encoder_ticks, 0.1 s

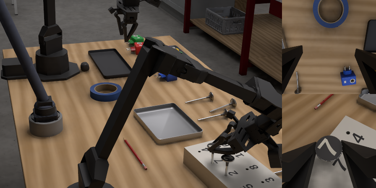R joints 1 25 93 30 100 37, 394 -364 99, -55 48 -68, 65 76 1, 31. L joints 49 2 88 1 93 50, 291 198 221, -5 4 -100, -1 100 4, 66. Camera -52 -1290 705, 24 88 -42, 97 -25 2
2058,2330,3101,2390,3186,2464,31,2610,2069,3054,2055,3108,2617,66

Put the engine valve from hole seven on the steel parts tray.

2058,2324,3092,2394,3205,2474,27,2610,2069,3054,2055,3108,2617,66
